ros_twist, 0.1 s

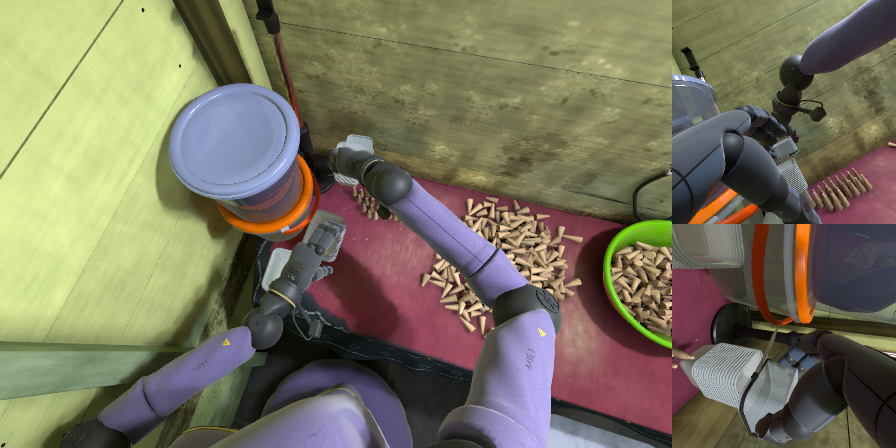R 590 -437 171, 55 -50 -66, 67 74 -1, 57, tips 16 3 106, 26 75 107, 7 75 107. L 422 -289 182, 25 -66 -70, -53 51 -67, 83, tips 17 11 104, 26 -92 107, 7 -92 107. Camera 223 -247 856, 34 -10 -94, -47 -88 -7

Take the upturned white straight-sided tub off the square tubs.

right_twist: {linear: {x: -0.117, y: -0.028, z: 0.012}, angular: {x: 0.00, y: 0.01, z: 0.38}}
right_gripper: {position: 0.042}
right_thumb: {thumb_x: 0.000, thumb_y: 0.000, thumb_z: 0.000}
right_index: {index_x: 0.000, index_y: 0.000, index_z: 0.000}
right_middle: {middle_x: 0.000, middle_y: 0.000, middle_z: 0.000}
left_twist: {linear: {x: 0.000, y: 0.000, z: 0.000}, angular: {x: 0.00, y: 0.00, z: 0.00}}
left_gripper: {position: 0.083}
left_thumb: {thumb_x: 0.000, thumb_y: 0.000, thumb_z: 0.000}
left_index: {index_x: 0.000, index_y: 0.000, index_z: 0.000}
left_middle: {middle_x: 0.000, middle_y: 0.000, middle_z: 0.000}
